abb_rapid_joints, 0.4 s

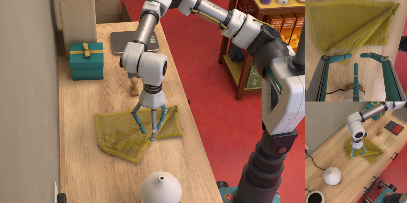R joints 121 26 -112 99 -67 75 94, 491 0 78, 0 4 -100, -88 47 2, 32, tips 0 -22 200, 20 12 199, -20 12 200. Torso joints 283. Camera 665 939 1135, -13 -71 -69, -99 15 4
MoveAbsJ [121.4,25.7,-112.5,98.7,-67.4,74.8,94.0], vmax, fine, tool0;
g_MoveTo 32.4;
Set_thumb [0.0,-22.3,199.5];
Set_index [19.5,11.6,199.1];
Set_middle [-19.7,11.6,199.8];
Set_torso [283.1];

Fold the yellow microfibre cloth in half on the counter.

MoveAbsJ [115.9,14.9,-111.5,83.1,-67.9,77.6,77.0], vmax, fine, tool0;
g_MoveTo 32.7;
Set_thumb [0.0,-22.2,199.6];
Set_index [20.3,11.7,199.6];
Set_middle [-19.6,11.6,199.8];
